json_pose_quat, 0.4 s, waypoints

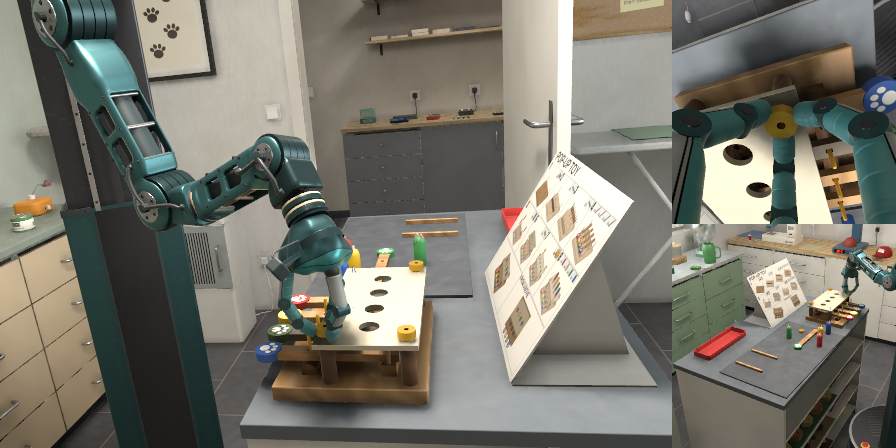R 469 257 115, 0 0 -100, -98 -22 0, 19, tips 0 -20 152, 14 8 151, -15 9 152. Base. Camera 1151 67 466, -91 30 -28, 34 94 -10
{"arm": {"position": [0.469, 0.257, 0.115], "rotation": [0.003, 0.781, -0.625, 0.001], "gripper": 0.019, "thumb": [0.000, -0.020, 0.152], "index": [0.014, 0.008, 0.151], "middle": [-0.015, 0.009, 0.152]}, "base": [0.000, 0.000, 0.000]}

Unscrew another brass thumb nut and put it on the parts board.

{"arm": {"position": [0.470, 0.258, 0.119], "rotation": [0.000, 0.841, -0.541, 0.002], "gripper": 0.006, "thumb": [0.000, -0.014, 0.149], "index": [0.008, 0.005, 0.149], "middle": [-0.007, 0.003, 0.148]}}
